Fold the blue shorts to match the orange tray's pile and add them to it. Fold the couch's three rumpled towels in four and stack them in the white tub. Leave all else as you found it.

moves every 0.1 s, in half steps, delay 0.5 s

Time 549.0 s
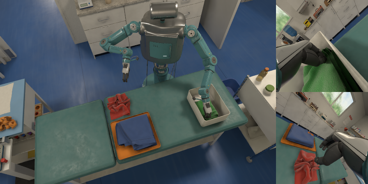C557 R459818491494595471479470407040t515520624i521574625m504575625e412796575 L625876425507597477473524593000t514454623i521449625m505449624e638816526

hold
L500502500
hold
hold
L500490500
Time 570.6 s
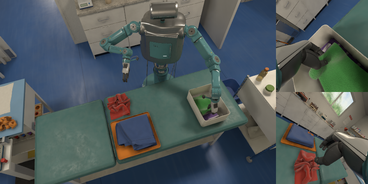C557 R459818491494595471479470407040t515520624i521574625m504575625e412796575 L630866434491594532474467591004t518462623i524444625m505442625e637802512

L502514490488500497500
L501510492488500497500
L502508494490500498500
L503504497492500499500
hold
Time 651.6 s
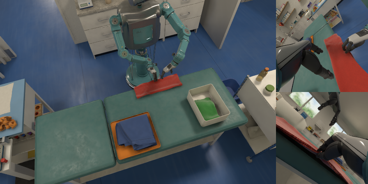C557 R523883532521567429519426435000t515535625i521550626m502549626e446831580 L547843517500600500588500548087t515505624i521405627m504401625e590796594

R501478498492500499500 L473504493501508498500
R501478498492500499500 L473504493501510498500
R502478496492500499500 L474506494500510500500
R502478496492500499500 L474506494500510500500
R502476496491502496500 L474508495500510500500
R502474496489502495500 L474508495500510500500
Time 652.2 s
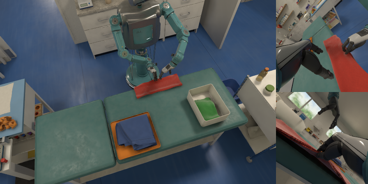C557 R523879532522564426518423439000t515535625i522550626m502549625e446830578 L542844516500600500590500543087t515505624i521405627m504401625e585796590

R502474494486500496500 L476512496500508500500
R503476493488500497500 L476512496500508500500
R503478493488500497500 L479514498500508500500
R502480494490500498500 L481512499500506500500
R502486496493500497500 L487510499500504500500
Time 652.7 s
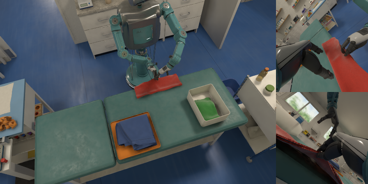C557 R524873531522557421516418445000t515535625i522550626m502549625e446829577 L535846514500600500594499535087t515505624i521405627m504401625e578795587

R500490496496500498500 L492508499500504500500
hold
R500498500
hold
hold
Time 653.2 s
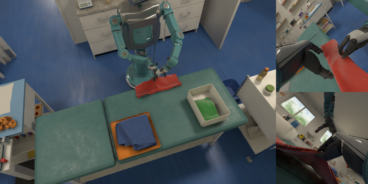C557 R524867529523549416514413453000t515536625i522550626m502549625e447829577 L530848513500600501596500529087t515505624i521405627m504401625e573795585

R500500500
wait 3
R501500503498498499500 L501500503 B501501498
R500500506 L502500505500498500500e515500506 B503502496
R501500509500498500500 L502500510e522502509 B504503494
R502500512500496500500 L505500513500496500500e525506513 B505505492
R505500515500496500500 L506500516500496500500 B506506490
R505500519500494500500 L508500518500494500500 B507507488
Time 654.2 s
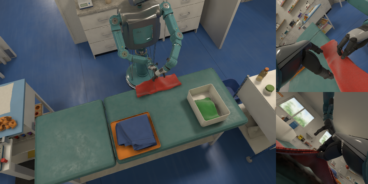C557 R524866529524548415513412454000t515536625i522550626m502549625e447829576 L529849513500600501596500527087t515505624i521405627m504401625e572796584

R504500521500494500500 L507502520500494500500 B509507486
R502500520500494500500e495498496 L508500523500494500500 B510508484
R503500523500492500500 L509500525500492500500 B510509483
R504500526500492500500 L510500528500492500500 B511510482
R505500528500492500500 L509500530500492500500 B511510481
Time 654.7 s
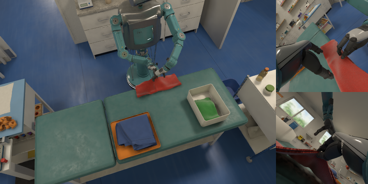C557 R525866529524547415513412455000t515536625i522550626m502549625e447829576 L529849513501600500596499527087t515505624i521405627m504401625e580797582

R504500526500492500500 L509502530502492501500 B512511481
R504500528500492500500 L509500530502492501500 B512511481
R505500528500492500500 L512500529499492502500 B512510481
R505500528500492500500 L510500528500492500500 B511510481
R503500525500492500500 L508500527500494500500 B511510482
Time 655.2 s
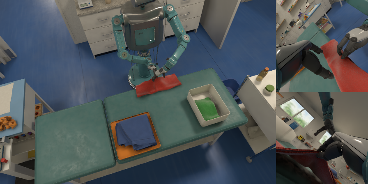C557 R524866529524547415513412455000t515536625i522550626m502549625e446829574 L529849513501600500596499528087t515505624i521405627m504401625e590800577

R503500525500492500500 L508500527500494500500 B511510483
R503500523500494500500 L509502525500494500500 B510509484
R504500521498494499500 L508500523500494500500 B509508485
R503500519497494501500 L507498520502494501500 B508507486
R504500517500496500500 L506500518502494501500 B507506488
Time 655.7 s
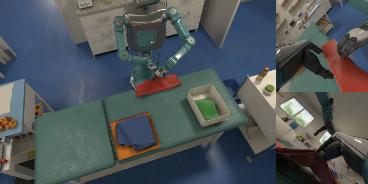C557 R525866529524548415513412454000t515536625i522550626m502549625e446830574 L529849513500600500596500528087t515505624i521405627m504401625e598802572

R503500514500496500500e500498496 L505500515500496500500 B506505491
R502500512500496500500 L504500512 B504504493
R501500507 L503500508500498500500 B503503495
hold
hold
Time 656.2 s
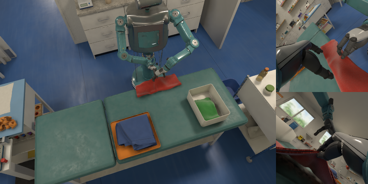C557 R524866529524547415514412455000t515536625i522550626m502549625e446831574 L529849513500600500596500527087t515505624i521405627m504401625e606803564

hold
R501496498498500499500 L502498496504500502500
R502490494 L502498490507500503500
R501484492496500498500 L503496482512500503500
R502482490494500498500 L505494478514500504500
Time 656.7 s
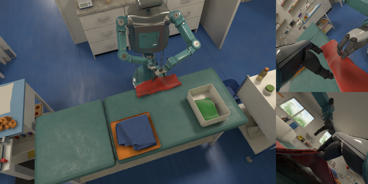C557 R525866529524547415513412455000t515536625i522550626m502549625e446830573 L529849513500600500596500528087t515505624i521405627m504401625e608803563

R503480488494500500500 L506494476516500504500
R503478488494500500500 L507496477516500504500
R503478488494500498500 L507494477516500504500
R503478488494500498500 L506494476517500505500
R503478488494500498500 L506494476517500505500
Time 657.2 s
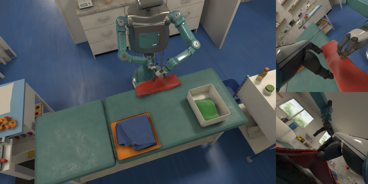C557 R525864528525545414513411456000t515536625i522550626m502549625e446830572 L530849511499600507596500528087t515505624i521405627m504401625e605802561

R502480490494500498500 L505496478516500504500
R502482490494500498500 L506494481513500505500
R501484492494500498500 L504496484511500505500
R500488494 L504498486508500501500
R502492496498500499500 L502498490506500500500
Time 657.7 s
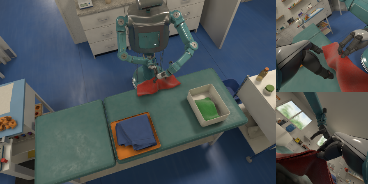C557 R526858524525541412511409461000t515536625i522550626m502549625e446828570 L531847506494597522596500527087t515505624i521405627m504401625e599801556

R501496498497500501500
hold
hold
hold
hold
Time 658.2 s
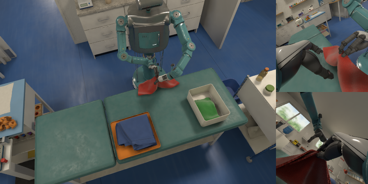C557 R526854522526537411510407465000t515536625i522550626m502549625e446827568 L532846502491594532596500527087t515505624i521405627m504401625e593799552

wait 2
Lt500502500i501495498m500498500
R499504502502500501500 L499502502498500499500t500507499i501489497m500493500
R498508506 L498504504496500498500
R498514510504500500500 L499506508494498498500
R496518514506500500500e500502504 L499508508492498499500i500497499
R496520516506500502500e500502504 L498508510490500498500
R496520514506500502500 L495508511490500498500
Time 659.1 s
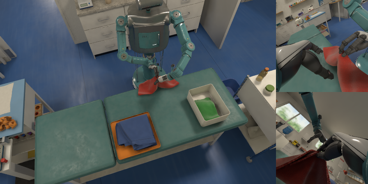C557 R526854522526536410510407465000t515536625i522550626m502549625e446827568 L532846501491594533596500527090t515507624i521404627m504400625e593798552

R496522514508500501500 L496510514493500497500
R496522514506500500500 L496510514493500497500
R497522512506500502500 L497510512490500498500
R497522512507500503500 L497512512490500498500
R495522511507500503500 L495514513493500497500
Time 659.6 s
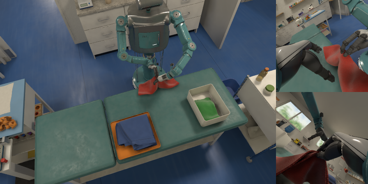C557 R525858526525541412511409461000t515536625i522550626m502549625e446828570 L532848503493596525596500528096t515512623i521394624m504394625e597801555

R495522511508500501500 L496514514493500497500
R496522509508500501500 L496514516492500499500
R498522510507500503500 L496514516492500499500
R498520510507500503500 L496512514493500497500
R497516507507500503500 L495510513494500498500
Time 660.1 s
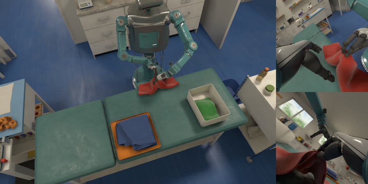C557 R524864529524547415513412455000t515536625i522550626m502549625e445830573 L531851507495598518596500528096t515512623i521394624m504394625e600803558

R498512504 L495508511496500500500e509500504
R498510504504500502500 L499508508
L501504503498500499500
L500502500
hold
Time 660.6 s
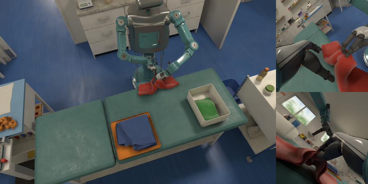C557 R524870531523553418515415449000t515536625i522550626m502549625e445831575 L530855510497599511596500528096t515512623i521394624m504394625e603805561

hold
hold
hold
hold
hold
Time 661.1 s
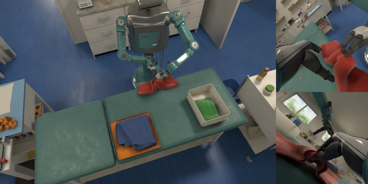C557 R523871532523554419515416448000t515536625i522550626m502549625e445832575 L529856511497600510596500528096t515512623i521394624m504394625e604805561

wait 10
L510500502t500492501i500504501m500505500
L520500504498498499500t500486501i500509501m500510500
L532502507496496498500t500485501i500512501m500513500
L539504510496494498500t500487500i500512500m500513500
L542506509496494500500t500489500i500511500m500512500
L542508509494494500500t500493500i500511500m500511500
L540510508494494498500t500495500i500505500m500505500
L540510508496494498500i500504500m500503500
L540512508496494498500t500494500
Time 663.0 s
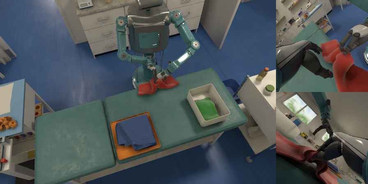C557 R523871532523554419515416448000t515536625i522550626m502549625e445832575 L534856512498600508595500530077t515498624i521405626m504405625e609805565

L538514507496494498500t500499500
L536514507496494498500t500496500i500503500m500502500
L536514507496494498500t500502500i500501500m500501500
L538518507496496498500
L538520507498496499500i500499500
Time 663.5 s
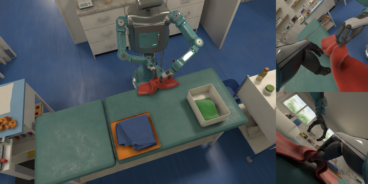C557 R523871532523554419515416448000t515536625i522550626m502549625e445832575 L545858514499600503594500535056t515488624i521417626m505417625e618804572

L539522505500496500500
L539526505500496500500
L534530506500496500500
L530532506500496500500
L521532502500496500500
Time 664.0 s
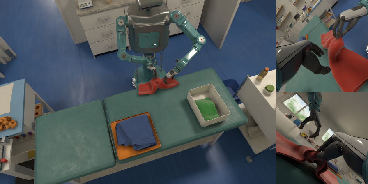C557 R523871532523554419515416448000t515536625i522550626m502549625e445832575 L555862516500600500592500540053t515487624i521419626m505418625e623804578

L514534502500496500500
L508536501
L506540502501498498500
L502538501
L502532501
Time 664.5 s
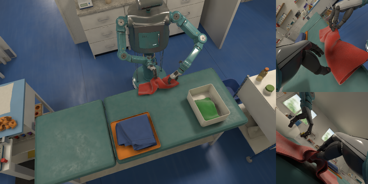C557 R523871532523554419515416448000t515536625i522550626m502549625e445832575 L564869517499600500590501543054t515488624i521419626m505418625e626804582

L502526501e494504498
L501518498
L501510498
hold
Lt500501500
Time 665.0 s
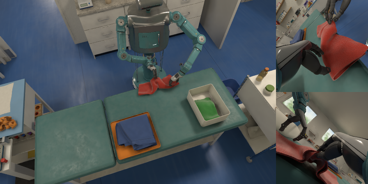C557 R523871532523554419515416448000t515536625i522550626m502549625e445832575 L566879517500600500589500545054t515488624i521418626m505418625e623809583

hold
hold
Lt499501500
hold
L500500500499498502500
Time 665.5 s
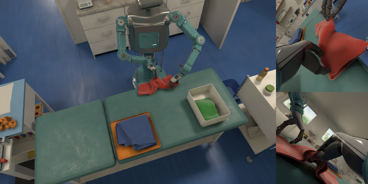C557 R523871532523554419515416448000t515536625i522550626m502549625e445832575 L566883517500600500589500545054t516488624i521418626m505418625e623809583

L500502500
hold
Lt498502500
hold
L501502498
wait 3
R504500500 L506502500500502500500
R506500500 L510502502
R510500502 L516502502500502500500
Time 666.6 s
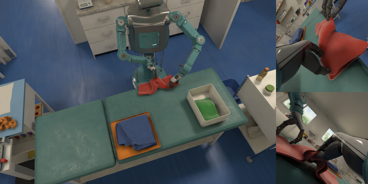C557 R523871532523554419515416448000t515536625i522550626m502549625e445832575 L566883517500600500589500546055t515488624i521418626m505418625e623809583

R512500503 L521502502500504500500
R512500503e514500497 L524500504500504500500t498499500
R512500503 L524500506500504500500
R512500503 L522500505500504500500
R512500503 L522500505500504500500t501500500
R514500504 L522500505
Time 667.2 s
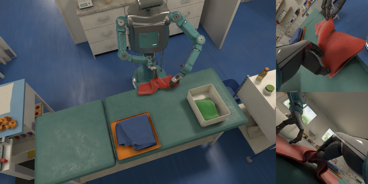C557 R525871532523554419515416448000t515536625i522550626m502549625e446832575 L568883518500600500589500545056t515490624i521418626m505418625e623809583

R514500504 L522500505500504500500
R512500503 L522500505
R512500503 L522500505500504500500
R512500503 L522502505
R512500503 L523500503500504500500
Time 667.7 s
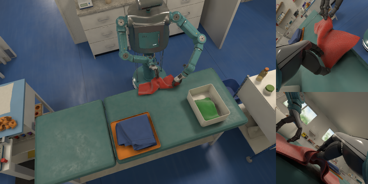C557 R528871533523554419515416448000t515536625i522550626m502549625e450832576 L575883519500600500591500541055t514489624i521418626m505418625e626807586

R510500502498500499500 L521500502
R509500504 L516500502500502500500
R507500503 L512500503
R506500502 L510500502500502500500
hold
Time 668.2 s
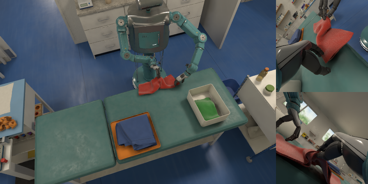C557 R532871534523554419515416448000t515536625i522550626m502549625e452833577 L581883520500600500592500538055t514489624i521418626m505418625e627806587

hold
hold
L498498504
L498496506
L494494508
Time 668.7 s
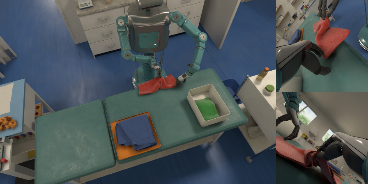C557 R533871534523554419515416449000t515536625i522550626m502549625e454833577 L584883520500600500593500537055t514489624i521418626m505418625e628806588

L492494508
L492496508501498498500
L492500508
L495504507
L496508505
L497508503
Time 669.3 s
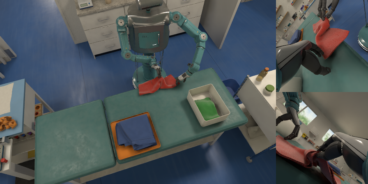C557 R533871534523554419515416448000t515536625i522550626m502549625e454833577 L583882522500600500593500537055t514489624i521418626m505418625e629805589

L497508501
hold
Lm499498501
hold
hold
